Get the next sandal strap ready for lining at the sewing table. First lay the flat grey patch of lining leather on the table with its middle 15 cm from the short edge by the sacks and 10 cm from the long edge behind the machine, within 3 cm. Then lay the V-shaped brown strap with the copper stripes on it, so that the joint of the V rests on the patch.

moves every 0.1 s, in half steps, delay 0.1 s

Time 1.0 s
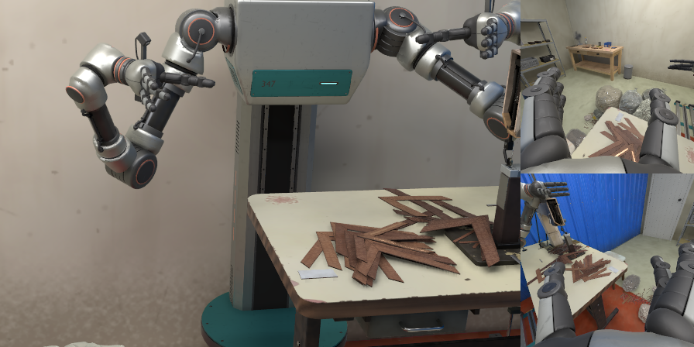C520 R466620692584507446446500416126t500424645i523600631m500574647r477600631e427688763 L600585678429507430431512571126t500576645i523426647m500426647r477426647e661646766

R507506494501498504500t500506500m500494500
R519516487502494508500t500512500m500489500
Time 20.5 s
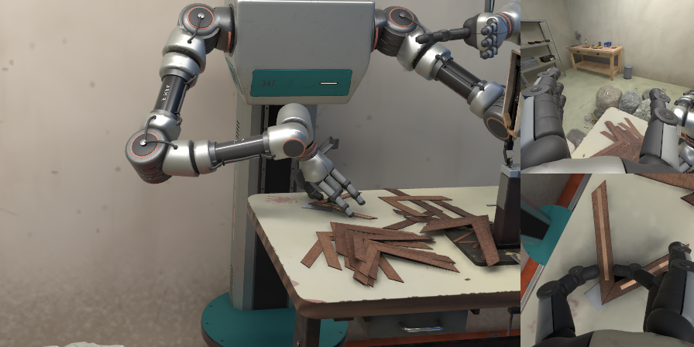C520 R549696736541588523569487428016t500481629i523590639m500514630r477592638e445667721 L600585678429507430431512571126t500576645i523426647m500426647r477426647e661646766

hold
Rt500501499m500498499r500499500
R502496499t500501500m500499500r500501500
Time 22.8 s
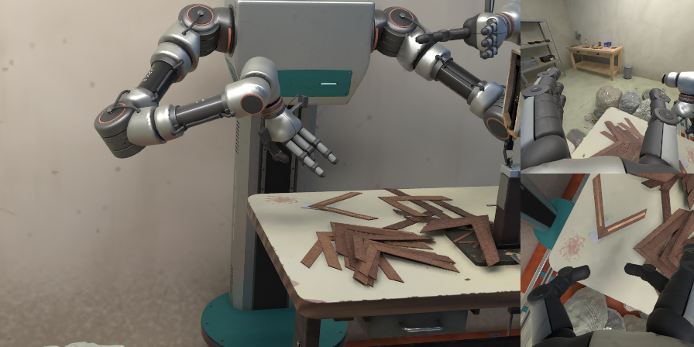C520 R528666716541588523568487428046t500467629i523602629m500531631r477601630e430650714 L600585678429507430431512571126t500576645i523426647m500426647r477426647e661646766

hold
hold
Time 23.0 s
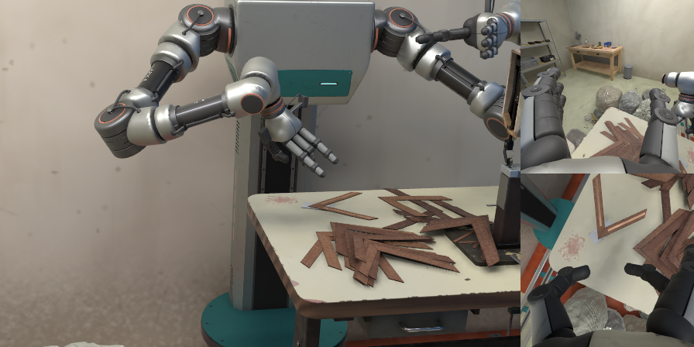C520 R528666716541588523569487428046t500467629i523603629m500531631r477601630e430650714 L600585678429507430431512571126t500576645i523426647m500426647r477426647e661646766

hold
hold
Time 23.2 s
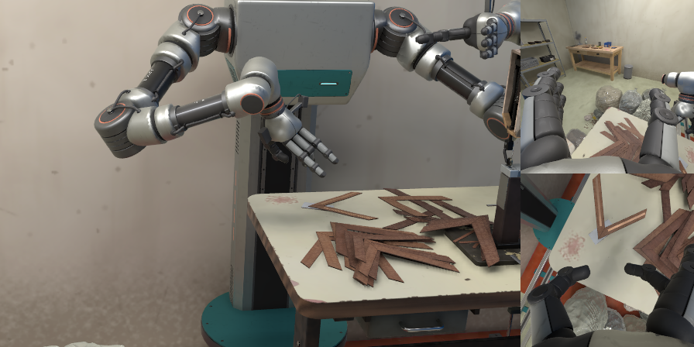C520 R528666716541588523569487428046t500467629i523603629m500531631r477601630e430650714 L600585678429507430431512571126t500576645i523426647m500426647r477426647e661646766

hold
hold
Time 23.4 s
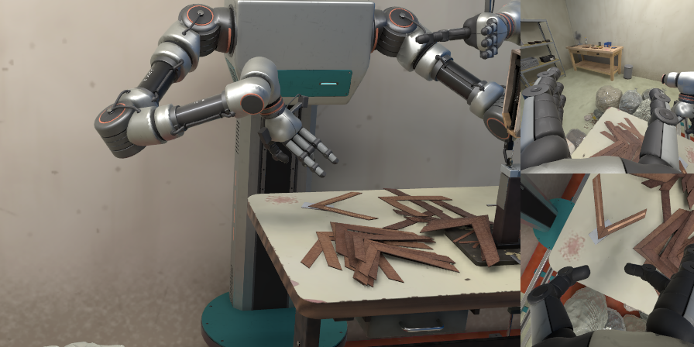C520 R528666716541588523569487428046t500467629i523603629m500531631r477601630e430650714 L600585678429507430431512571126t500576645i523426647m500426647r477426647e661646766

done
